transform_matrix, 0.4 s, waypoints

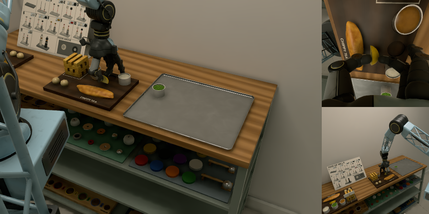R 692 -61 917, -9 4 -99, 93 -35 -10, 15, tips 0 -21 158, 30 95 177, 0 17 160, -30 98 176. Camera -404 -405 1600, 80 8 -60, 10 -99 1
matrix: 0.357 0.930 -0.094 0.692 0.934 -0.354 0.039 -0.061 0.003 -0.102 -0.995 0.917; gripper: 0.015; thumb: 0.000 -0.021 0.158; index: 0.030 0.095 0.177; middle: 0.000 0.017 0.160; ring: -0.030 0.098 0.176

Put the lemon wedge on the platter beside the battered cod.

matrix: 0.352 0.932 -0.091 0.692 0.936 -0.350 0.039 -0.063 0.004 -0.099 -0.995 0.908; gripper: 0.000; thumb: 0.000 -0.019 0.156; index: 0.030 0.095 0.176; middle: 0.000 0.011 0.158; ring: -0.030 0.099 0.175
